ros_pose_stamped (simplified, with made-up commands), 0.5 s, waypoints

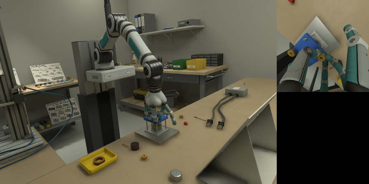R 648 -154 115, -10 13 -99, -20 -97 -11, 17, tips 0 -16 146, 89 -29 145, 11 10 144, -3 18 145, -97 -32 142. Camera 1165 -801 465, -68 70 -25, 73 68 -8
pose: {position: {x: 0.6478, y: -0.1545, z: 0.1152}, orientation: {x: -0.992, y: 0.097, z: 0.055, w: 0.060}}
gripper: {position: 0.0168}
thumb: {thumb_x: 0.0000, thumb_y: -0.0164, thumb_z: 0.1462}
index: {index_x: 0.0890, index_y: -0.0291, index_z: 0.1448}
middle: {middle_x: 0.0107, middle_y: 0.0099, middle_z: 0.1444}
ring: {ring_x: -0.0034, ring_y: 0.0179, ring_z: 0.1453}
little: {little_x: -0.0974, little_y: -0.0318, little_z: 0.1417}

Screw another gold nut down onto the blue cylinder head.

pose: {position: {x: 0.6427, y: -0.1552, z: 0.1151}, orientation: {x: -0.813, y: 0.576, z: 0.082, w: 0.023}}
gripper: {position: 0.0121}
thumb: {thumb_x: 0.0000, thumb_y: -0.0154, thumb_z: 0.1452}
index: {index_x: 0.0894, index_y: -0.0292, index_z: 0.1445}
middle: {middle_x: 0.0105, middle_y: 0.0094, middle_z: 0.1436}
ring: {ring_x: -0.0027, ring_y: 0.0161, ring_z: 0.1444}
little: {little_x: -0.0984, little_y: -0.0318, little_z: 0.1417}
